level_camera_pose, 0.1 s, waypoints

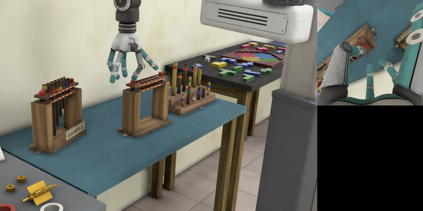R -87 402 1391, 2 100 -1, -80 2 60, 46, tips 0 -29 144, 112 -37 129, 19 26 147, -19 26 147, -112 -37 130. Base. Camera 1223, 2 34 94, 100 -5 0
R478600598502600499420502560046t500500500i500500500m500500500r500500500l500500500 B500500500

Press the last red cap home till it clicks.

R478598599500600500420500561049t500496504m499499500r500499500l500500499
